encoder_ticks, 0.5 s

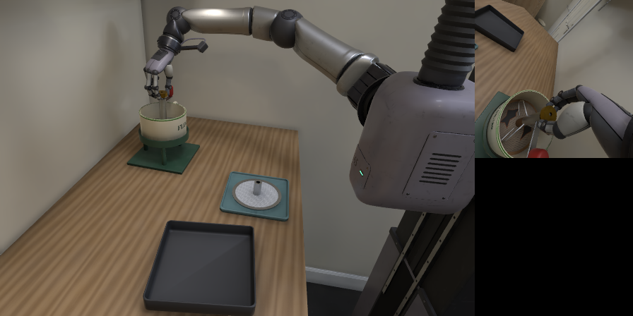R joints 119 45 45 51 -26 -72 -73, 590 -304 1063, -1 -2 -100, 47 88 -2, 23, tips 15 20 105, 20 56 106, 5 55 105, -9 36 47. Torso joints 795. Base. Camera 327 476 1359, 4 -85 -52, -99 -9 7
3400,2565,2558,2624,1754,1228,1220,23,15,20,105,20,56,106,5,55,105,-9,36,47,795,0,0,2048

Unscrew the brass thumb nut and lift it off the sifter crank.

3335,2520,2596,2499,1790,1109,1091,8,13,33,102,19,50,104,5,49,102,-9,36,47,795,0,0,2048
